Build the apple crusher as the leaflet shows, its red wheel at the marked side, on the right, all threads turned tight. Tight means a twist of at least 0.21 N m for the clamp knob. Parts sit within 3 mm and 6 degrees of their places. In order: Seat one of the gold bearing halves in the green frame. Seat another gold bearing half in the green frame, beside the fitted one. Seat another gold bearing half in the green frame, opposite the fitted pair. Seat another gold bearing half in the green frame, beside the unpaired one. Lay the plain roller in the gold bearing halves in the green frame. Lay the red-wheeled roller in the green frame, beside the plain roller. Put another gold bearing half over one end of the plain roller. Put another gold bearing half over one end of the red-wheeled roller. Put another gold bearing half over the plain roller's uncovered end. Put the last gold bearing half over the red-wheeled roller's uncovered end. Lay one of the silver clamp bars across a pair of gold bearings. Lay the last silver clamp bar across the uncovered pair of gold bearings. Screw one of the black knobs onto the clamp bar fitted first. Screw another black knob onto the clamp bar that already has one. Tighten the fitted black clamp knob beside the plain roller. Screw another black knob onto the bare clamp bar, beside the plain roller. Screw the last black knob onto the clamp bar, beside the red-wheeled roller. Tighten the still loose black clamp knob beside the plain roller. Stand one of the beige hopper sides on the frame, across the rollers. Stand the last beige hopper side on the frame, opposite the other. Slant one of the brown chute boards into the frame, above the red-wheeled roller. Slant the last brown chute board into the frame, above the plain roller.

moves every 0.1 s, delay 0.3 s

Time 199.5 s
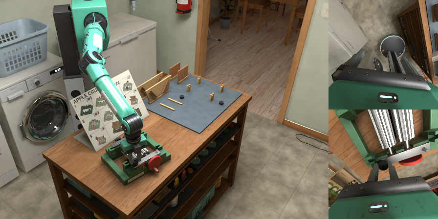C536 R466763511500600500591500542028e416671580 L443683824500600500521500402110e394654899

R499499501500561500500e501500501
R499499501500561500500
R498499501500561500500
R498499501500561500500
R498499501500561500500
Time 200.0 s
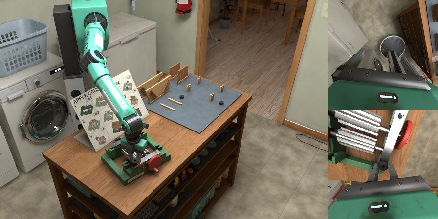C536 R466763511500600500582500442028e417671580 L443683824500600500521500402110e394654899

R498499501500561500500e502501500
R498499501500561500500
R498499501500561500500
R498499501501560500500
R498499501501560500500
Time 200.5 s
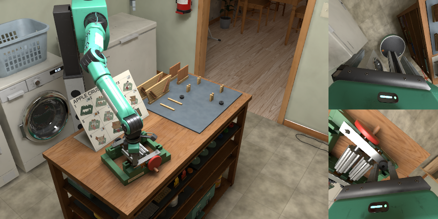C536 R466763511500600500485500401028e417670580 L443683824500600500521500402110e394655899

R498499501500562500500
R498499501500562500500e501501501
R498499501501561500500 Le499497500
R498499501500561500500
R498499501500561500500
